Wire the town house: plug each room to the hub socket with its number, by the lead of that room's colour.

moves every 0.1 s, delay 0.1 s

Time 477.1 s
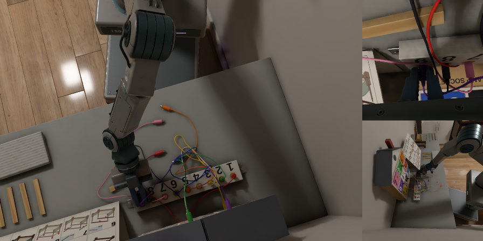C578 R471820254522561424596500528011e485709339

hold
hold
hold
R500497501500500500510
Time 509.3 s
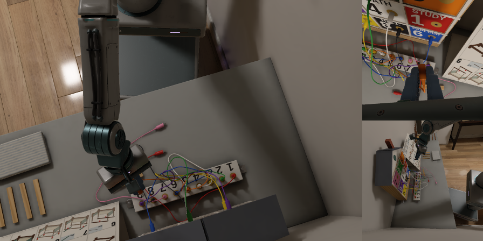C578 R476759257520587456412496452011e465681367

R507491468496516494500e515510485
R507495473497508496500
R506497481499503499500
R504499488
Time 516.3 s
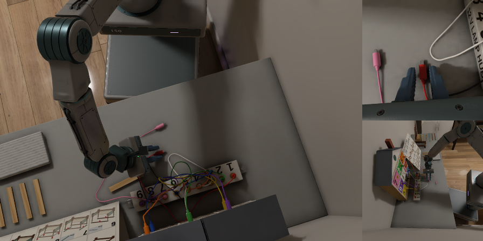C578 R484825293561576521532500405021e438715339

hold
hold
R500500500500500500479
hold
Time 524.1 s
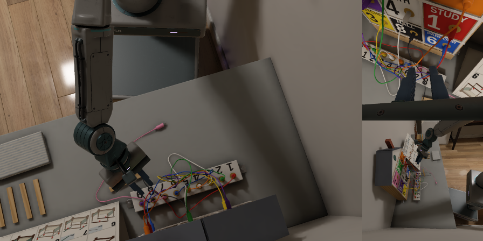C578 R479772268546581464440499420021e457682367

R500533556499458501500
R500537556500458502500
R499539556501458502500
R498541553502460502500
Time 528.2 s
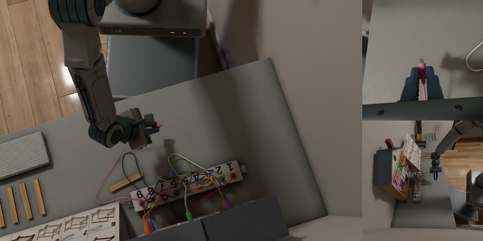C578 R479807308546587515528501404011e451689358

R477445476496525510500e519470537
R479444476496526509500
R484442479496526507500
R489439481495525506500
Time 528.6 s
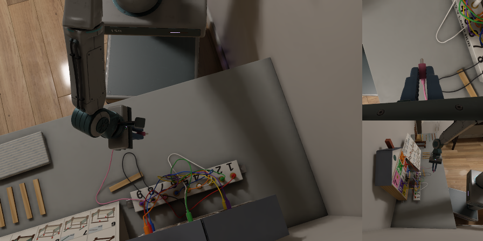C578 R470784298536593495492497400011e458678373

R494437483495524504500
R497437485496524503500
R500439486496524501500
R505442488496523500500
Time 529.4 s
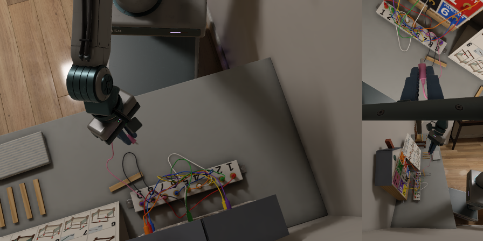C578 R478742290519592466434487426011e467669397

R558499513498518496500
R560503513498516495500
R558508506498515495500
R554510496497515494500
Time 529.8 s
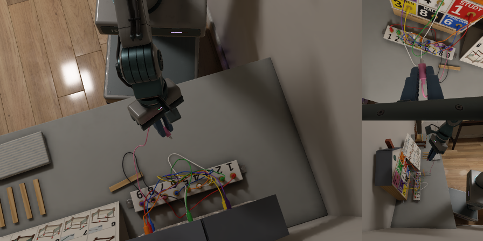C578 R502743295515590459418488444011e470668402

R548515482497514493500
R542518470497513493500
R535520458497512493500
R530520451496511493500
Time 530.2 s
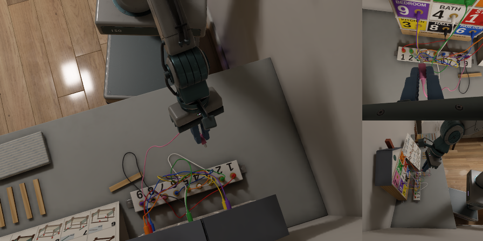C578 R518749286515587453409493459011e477672389

R524517449496509493500
R520513452496507494500
R514508460
R510504469498502498500
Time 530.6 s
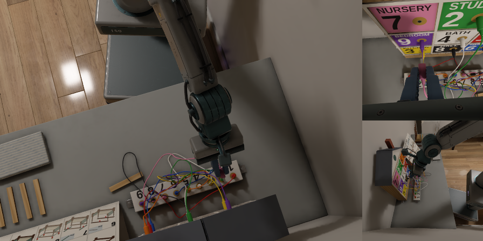C578 R528756264516583447405500470011e484680372

R506500479
R503499487
R501499494
hold
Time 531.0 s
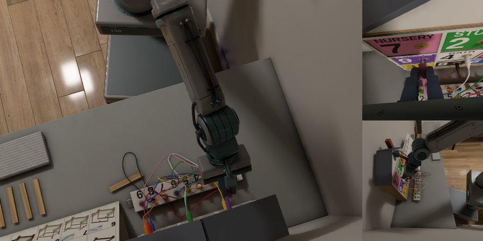C578 R530756258517583446404500471011e486683367

hold
R500500498
R501500495
R502500492
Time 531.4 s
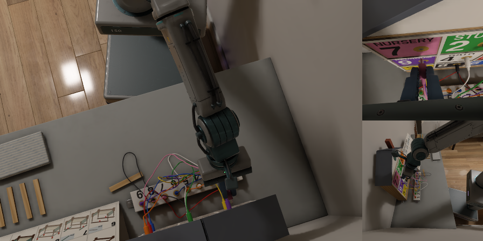C578 R530756257517583446404500471011e486683367

R503500491
R503499489500501500500
R504500488
R504500487
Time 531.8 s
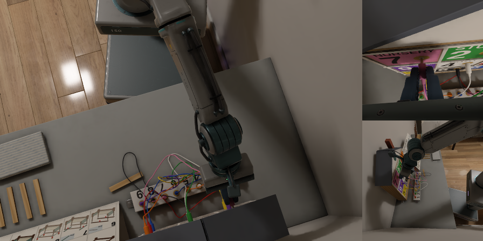C578 R531756253516583447404500472011e488686363

R505500485
R505500485
R504500488
R503500492
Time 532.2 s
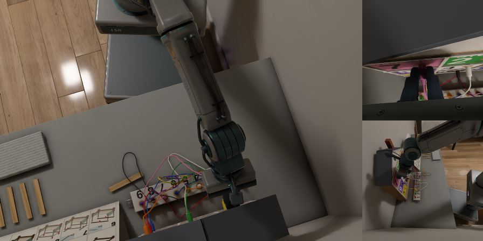C578 R532756251515584448404500472011e489689360

R501500496
R500500500
R499500503
R499500504
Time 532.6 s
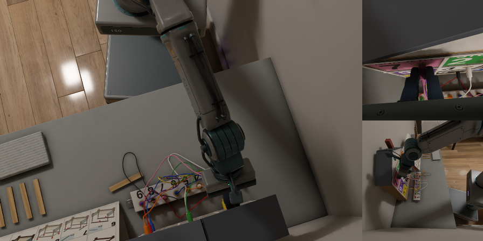C578 R532756251516582446404500472011e488687362

hold
hold
R499500502501500501510
hold
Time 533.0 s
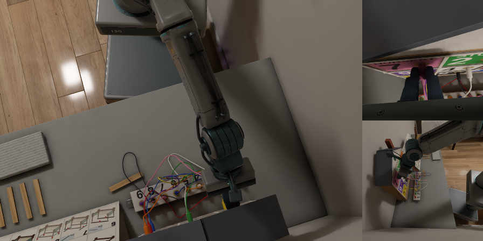C578 R532756251516582446404500472012e488687362

R500500501
hold
R500500500
hold
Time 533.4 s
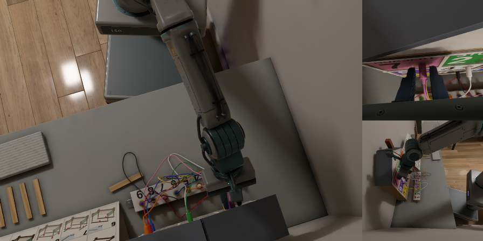C578 R532756252516583446404500472021e488687362

hold
hold
R500497502
R499493505
R497487509
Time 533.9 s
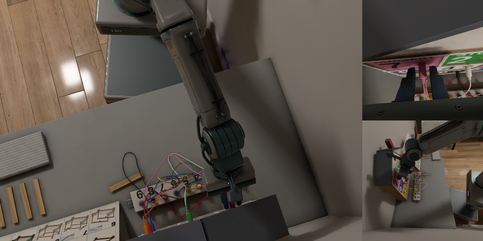C578 R532755253516583446404500472021e488686363

R495483513
R493480521
R491480529
R489483537
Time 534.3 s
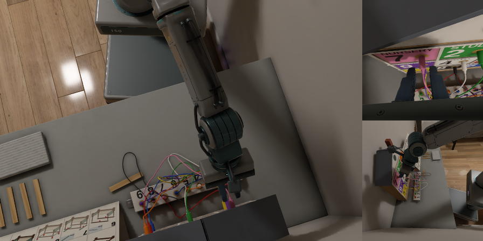C578 R529748261516583446404500472021e485680372

R486487543
R485490548
R484492550
R486494545
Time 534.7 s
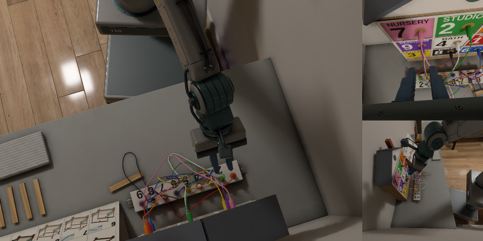C578 R524743277516583446404500472021e478672389

R488496537
R492497526
R494498518
R497499509
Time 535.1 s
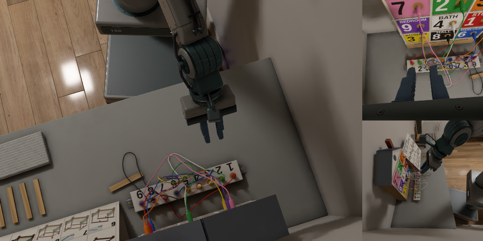C578 R520741291516583446404500472021e474669401

hold
hold
R500500499500500499500
hold
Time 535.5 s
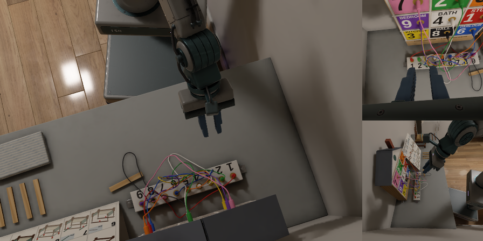C578 R520741293516583446404500472021e474668401

hold
hold
hold
hold
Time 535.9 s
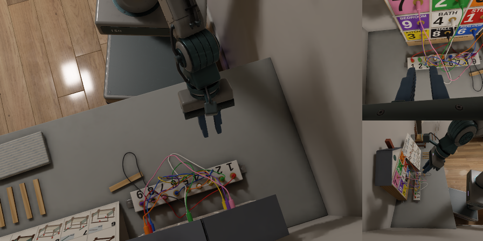C578 R520741293516583446404500472021e474668401

hold
hold
hold
hold
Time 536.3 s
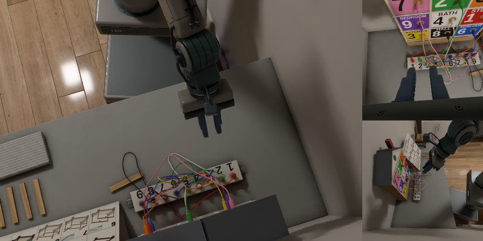C578 R520741293516583446404500472021e474668401

hold
hold
hold
hold
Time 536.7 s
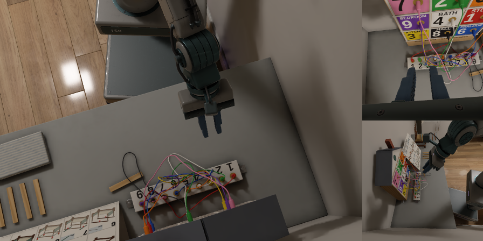C578 R520741293516583446404500472021e474668401

done
